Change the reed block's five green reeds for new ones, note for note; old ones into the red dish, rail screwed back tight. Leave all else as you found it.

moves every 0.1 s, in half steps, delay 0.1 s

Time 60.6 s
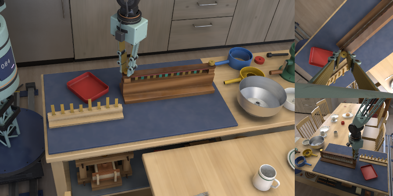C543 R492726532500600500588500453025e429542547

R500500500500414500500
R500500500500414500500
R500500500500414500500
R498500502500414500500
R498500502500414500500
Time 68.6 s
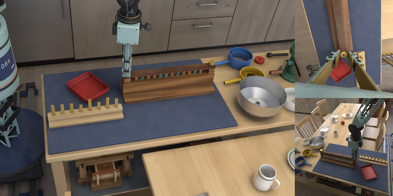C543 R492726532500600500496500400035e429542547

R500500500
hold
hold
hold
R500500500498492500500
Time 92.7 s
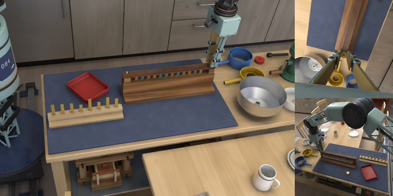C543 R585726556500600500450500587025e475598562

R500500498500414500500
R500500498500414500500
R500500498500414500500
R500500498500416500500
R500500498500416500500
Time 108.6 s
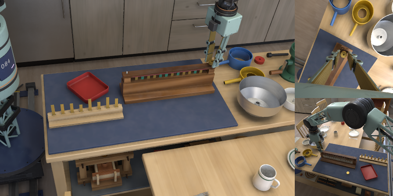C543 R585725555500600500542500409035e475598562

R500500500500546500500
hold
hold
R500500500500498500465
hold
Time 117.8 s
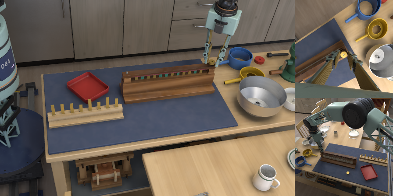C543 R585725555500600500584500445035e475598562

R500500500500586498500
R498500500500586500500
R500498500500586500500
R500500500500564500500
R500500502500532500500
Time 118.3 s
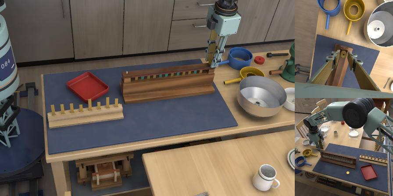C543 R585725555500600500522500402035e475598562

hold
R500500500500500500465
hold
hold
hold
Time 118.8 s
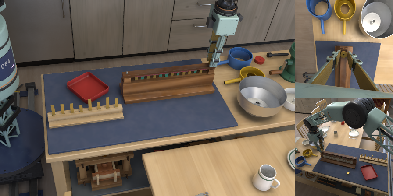C543 R585725556500600500515500401027e475597562

hold
R500500500500478500500
R500500500500444500500
R500500500500420500500
R500500498500414500500
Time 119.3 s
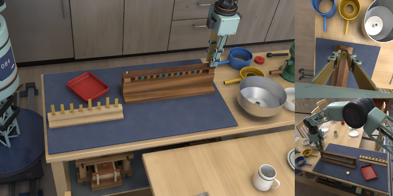C543 R585725556500600500539500408026e475597562

R500500498500414500500
R500500500500414500500
R500500500500414500500
R500500500500414500500
R500500500500414500500
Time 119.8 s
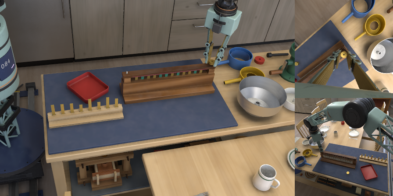C543 R585725556500600500592500461026e475597562

R500500500500414500500
R500500500500414500500
R500500500500414500500
R500500500500414500500
R500500500500414500500
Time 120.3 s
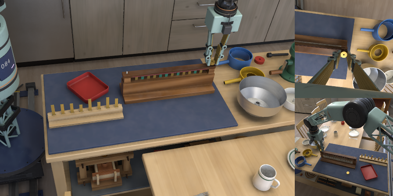C543 R585725556500600500593500537026e475597562

R500500500500414500500
R500500500500412500500
R500500500498412500500
R500500500498412500500
R500500500500414500500
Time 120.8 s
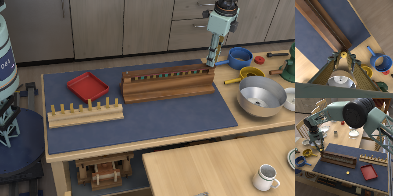C543 R585725556500600500540500592026e475597562

R500500500500414502500
R500500500498414500500
R498500500500414500500
R498500498500414500500
R500500498498414502500
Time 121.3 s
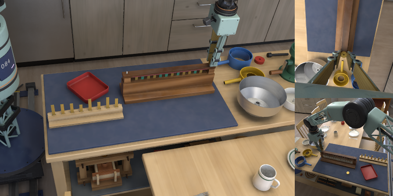C543 R585725556500600500465500594026e475597562

R500500500498414500500
R500500500500414500500
R498500498500414500500
R500500498500412500500
R500500498500412500500
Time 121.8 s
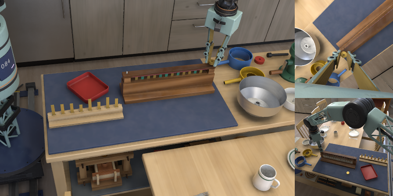C543 R585725556500600500409500542026e475598562

R500500498498414500500
R500500498498414500500
R500500498500414500500
R500500498500414500500
R500500498500414500500
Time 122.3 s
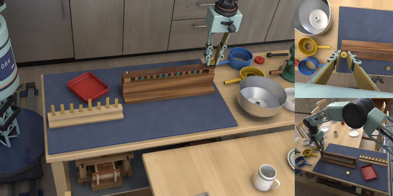C543 R585725556500600500406500467026e475598562

R500500498498414500500
R500500498500414498500
R500500498498414500500
R500500498500416500500
R500500498500440500500
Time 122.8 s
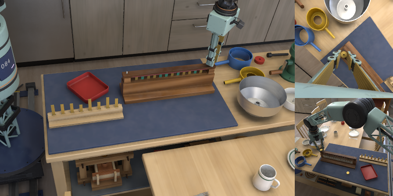C543 R585725556500600500456500410026e475598562

hold
hold
hold
R500500498498500500510
R500500498500500500508
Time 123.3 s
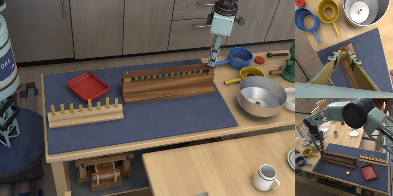C543 R585725556500600500474500404027e475598562

hold
R500500500
R500500502500514500500
R500500502498544500500
R500500500498572500500
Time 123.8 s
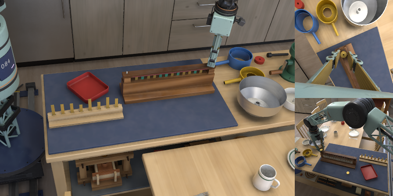C543 R585725555500600500461500408035e475598562

R500500500500584500500
R500500500500586500500
R500500500500586500500
R502500502500586500500
R500500500500586500500
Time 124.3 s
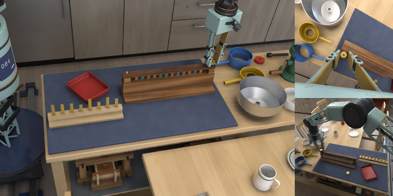C543 R585725556500600500408500460035e475598562

R500500500500586500500
R500500500500586500500
R500500500500586500500
R500502500500586500500
R500500500500586500500
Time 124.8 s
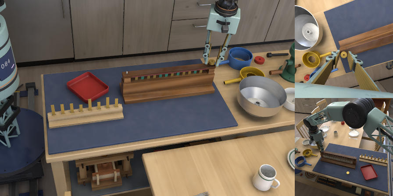C543 R585725556500600500406500535035e475598562

R500500500500586500500
R500500500500586500500
R500500500500586500500
R500500500500586500500
R500500500500584500500
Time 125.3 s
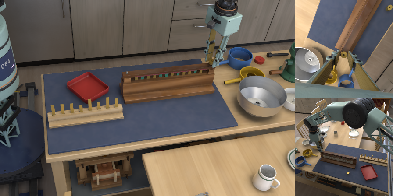C543 R585725555500600500458500591035e475598562

R500500500500584500500
R500500500500586500500
R500500500500586500500
R500500500500586500500
R500500500500584500500
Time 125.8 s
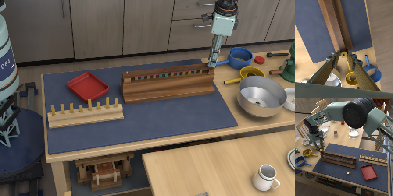C543 R585725555500600500533500594035e475597562

R500500500500558500500
R500500500500524500500
hold
R500500500500500500465
hold
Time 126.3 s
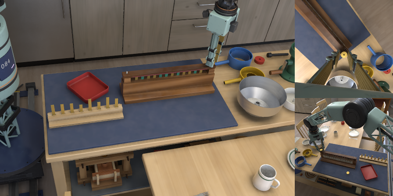C543 R585725555500600500556500583035e475597562

hold
R500500500500498500500
R500500500500496500500
R500500500500472500500
R500500500500440500500
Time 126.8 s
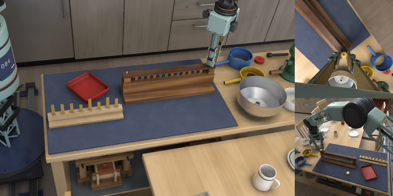C543 R585725556500600500550500587025e475598562

R500500500500418500500
R500500500500414500500
R500500500500414500500
R500500500500414500500
R500500498500414500500
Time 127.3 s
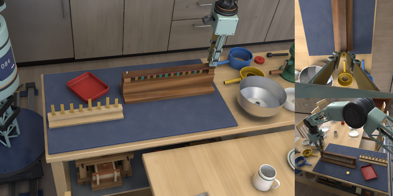C543 R585725556500600500478500597025e475598562

R500500498500414500500
R500500498500416500500
R500500500500416500500
R500500500500414500500
R500500500500412500500
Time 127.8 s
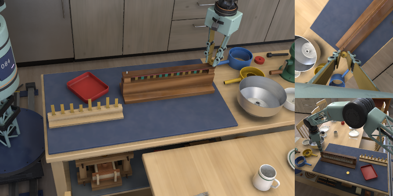C543 R585725556500600500416500555025e475598562

R500500498500414500500
R500500498500414500500
R500500498500414500500
R500500500500414500500
R500500500500414500500
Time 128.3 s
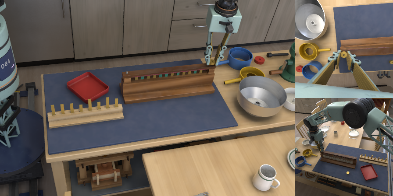C543 R585725556500600500402500480025e475598562

R500500500498416500500
R500500500500414500500
R500500500500414500500
R500500498500414500500
R500500500500414500500
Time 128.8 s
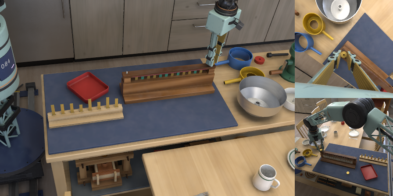C543 R585725556500600500443500418025e475598562

R500500500500428500500
R500500500500458500500
hold
hold
hold
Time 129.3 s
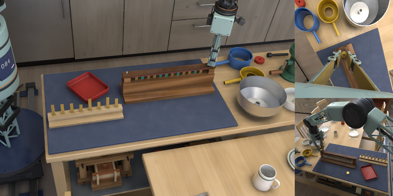C543 R585725556500600500474500404025e475598562

R500496500
R500492500
R500490500
R500492500
R500492500
R500490500
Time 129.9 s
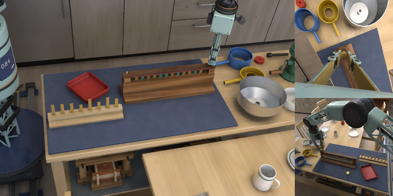C543 R585723556500600500473500404025e475597562

hold
hold
R500500500
hold
R500498500
R500482500
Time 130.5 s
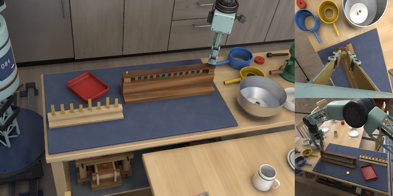C543 R585722556500600500473500404025e475597562

R498462502
R495458507500504500500
R492474513500512500500
R486494524500526500500
R478502535500538500500
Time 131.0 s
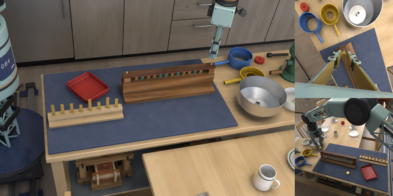C543 R584716557500600500468500405025e472591564

R468500552500554500500
R460502563500566500500
R453506569500576502500
R455510570500576502500
R460522561502578502500
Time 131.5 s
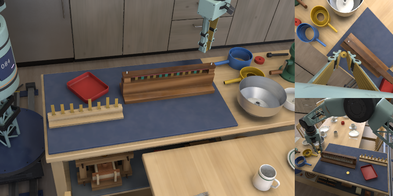C543 R574717572501600499423500436025e466581573

R468532552502578502500
R476546537504578503500
R482558527502576502500
R489568517502578500500
R495578507500578500500
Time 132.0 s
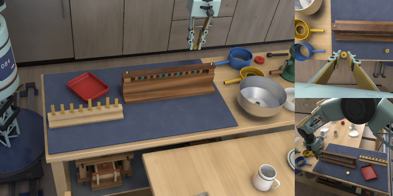C543 R568728583500600499400500500025e467583578

R498584502500578498500
R500588500500576498500
R500576500500568498500
R500566500500558498500
R500544500500540498500
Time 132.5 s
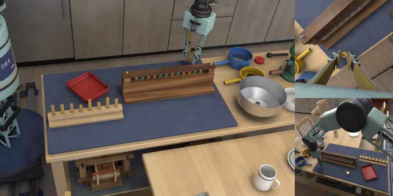C543 R567749583499600500421500561025e474594579

R500528500500524498500
R500522500500510500500
R500526500
R500522500500500500500
R500510500
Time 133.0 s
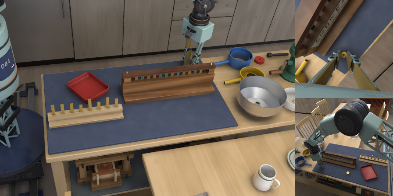C543 R567757583499600500432500573025e476598579

hold
hold
R500500500500500500519
hold
hold
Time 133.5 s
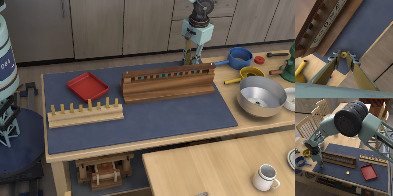C543 R567757583500600500432500573027e476598579

hold
hold
hold
R500478500
R500452500
R500422500500506500500
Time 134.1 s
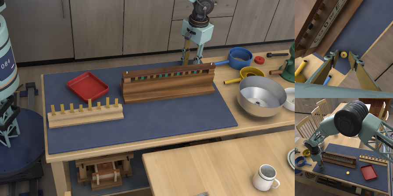C543 R567755583500600500432500573044e474595579

R500406500500512500500
R498394500500516500500
R496390497500518502500
R488398486500520502500
R476410470500520502500
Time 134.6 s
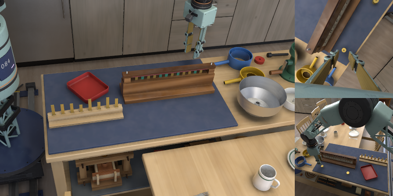C543 R567729583501600500441501581044e465580578

R458432447502522502500
R446458431502524502503
R436484419502524502503
R432496414500520502503
R432500414499518504500
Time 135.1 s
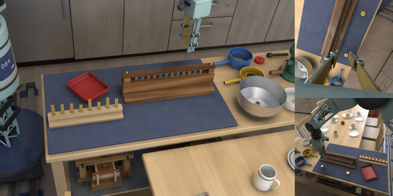C543 R554717567502600501458500591047e454565567

R432502414499518504500
R434502417497518504500
R439502424498516502500
R454504442498512502500
R468502459499508504500
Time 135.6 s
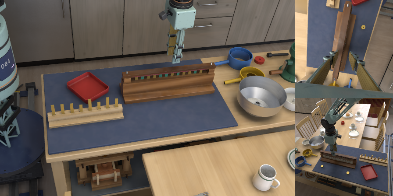C543 R538718547502600501473500596047e446557556

R485500481499504504500
R495502493497502504500
hold
hold
R500500500
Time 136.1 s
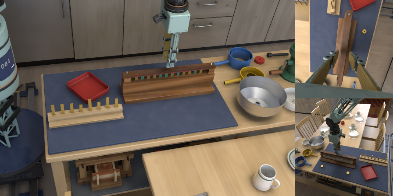C543 R535718543500600500476500597047e446556555

hold
R500508502
R500522502
R500538500
R500546500
